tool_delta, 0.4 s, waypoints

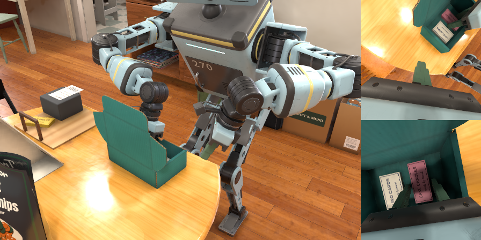R -134 671 885, -24 93 -29, -76 1 65, 54. L 66 552 721, -41 91 10, 18 -2 98, 0. Base. Camera 690, 0 52 85, 100 0 0

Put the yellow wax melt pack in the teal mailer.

R506501479500500500500 L500500500500500500501 B500500500
